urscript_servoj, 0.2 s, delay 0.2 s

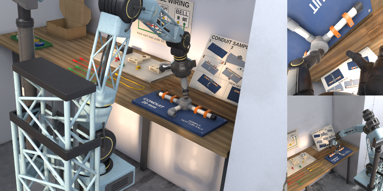R joints 4 9 13 115 -5 37 -35, 676 76 91, 33 3 -94, 64 72 25, 66, tips 0 -45 176, 30 125 157, 0 44 178, -30 118 163. Torso joints 296. Base. Camera -760 -1022 896, 66 62 -43, 71 -71 5
servoj([0.0742, 0.1622, 0.2230, 2.0008, -0.0883, 0.6461, -0.6131])
rq_move(145)
set_thumb([0.000, -0.045, 0.176])
set_index([0.030, 0.125, 0.157])
set_middle([0.000, 0.044, 0.178])
set_ring([-0.030, 0.118, 0.163])
set_torso([0.296])
set_base([0.000, 0.000, 0.0000])

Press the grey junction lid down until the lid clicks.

servoj([0.0714, 0.1732, 0.2210, 2.0113, -0.0955, 0.6254, -0.6064])
set_thumb([0.000, -0.046, 0.176])
set_middle([0.000, 0.045, 0.178])
set_ring([-0.030, 0.124, 0.156])
